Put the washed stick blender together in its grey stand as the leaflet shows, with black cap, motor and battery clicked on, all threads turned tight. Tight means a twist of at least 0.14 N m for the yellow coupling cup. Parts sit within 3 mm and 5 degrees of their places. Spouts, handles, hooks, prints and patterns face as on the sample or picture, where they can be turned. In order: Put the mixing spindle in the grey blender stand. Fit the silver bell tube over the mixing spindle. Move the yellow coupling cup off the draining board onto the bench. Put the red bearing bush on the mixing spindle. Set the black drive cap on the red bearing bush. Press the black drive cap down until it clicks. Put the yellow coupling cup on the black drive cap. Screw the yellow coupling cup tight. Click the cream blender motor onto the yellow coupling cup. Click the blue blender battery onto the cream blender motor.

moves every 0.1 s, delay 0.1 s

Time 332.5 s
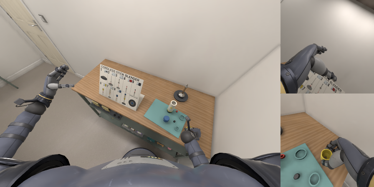C555 R592690301502591541600500495038t516520624i521572626m504573626r488565622l472568609e575624206 L402594345590494544542543420096t515512623i521394624m504394625r487393622l472396602e376598228

Rt500498500i500504500m500504500r500505500l500505500
Rt500493500i500507500m500508500r500512500l500512500
Rt500490500i500509500m500509500r500514500l500516500
Rt499493500m500506500r500513500
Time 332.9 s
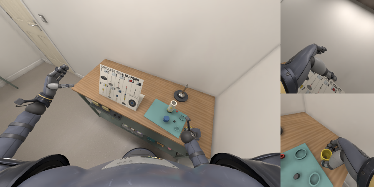C555 R592690301502591541600500495047t516516625i521577626m504578626r488571622l472575610e575624206 L402594345590494544542543420096t515512623i521394624m504394625r487393622l472396602e376598228

hold
Rl501501500
Rt500501500
Rt500501500
hold
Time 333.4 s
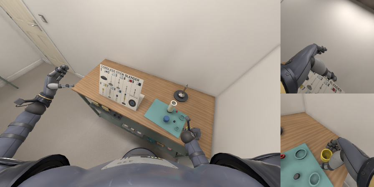C555 R592690301502591541600500495059t515510625i521584626m504584626r488584622l473587610e575624206 L402594345590494544542543420096t515512623i521394624m504394625r487393622l472396602e376598228

hold
R500497499
R500493497
R500489494
R500486493
R500487494
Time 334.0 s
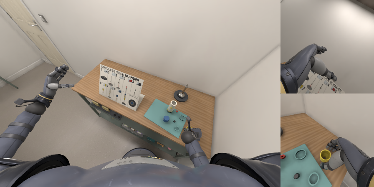C555 R592688300502591541600500495059t515510625i521584626m504584626r488584622l473587610e575623204 L402594345590494544542543420096t515512623i521394624m504394625r487393622l472396602e376598228

R500492496e504497496
R500496498
hold
hold
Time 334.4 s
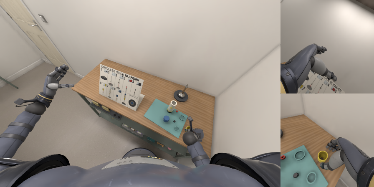C555 R592683298502591541600500495059t515510625i521584626m504584626r488584622l473587610e576621202 L402594345590494544542543420096t515512623i521394624m504394625r487393622l472396602e376598228

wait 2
Rt500498500i499503500m500495498r500499500
Rt500491501i497510501m500481489r500484495l500496500
Rt500484500i495517499m502463468r501462477l504470494
Rt500482498i495517497m502468460r502461458l507453473
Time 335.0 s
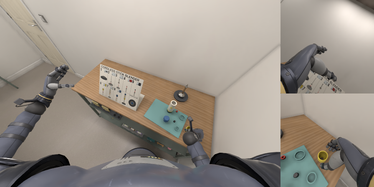C555 R592683298502591541600500495061t515506625i520589627m504575622r488579621l473585610e576621201 L402594345590494544542543420096t515512623i521394624m504394625r487393622l472396602e376598228

Rm502483464r503476456l505462455
Rl502485462
Rm500499492l500500479
Rt500499500r500500495l501500494
